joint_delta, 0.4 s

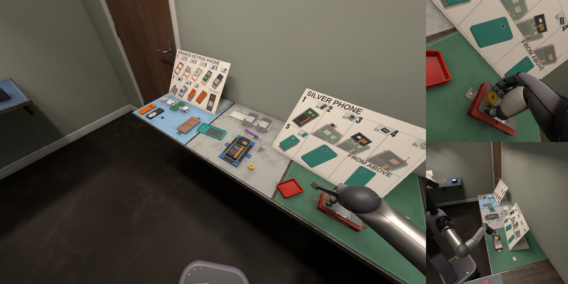R joints 122 97 47 125 -137 -73 79, 413 -373 42, 0 0 -100, 76 -65 0, 32, tips 12 17 104, 17 61 105, 4 62 105, -10 62 102. Torso joints 714. Base. Camera 129 10 586, 67 11 -73, 15 -99 0

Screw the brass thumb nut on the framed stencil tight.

R500500500500500501501492t500504500i500496500m500496500r500495500 B500500500
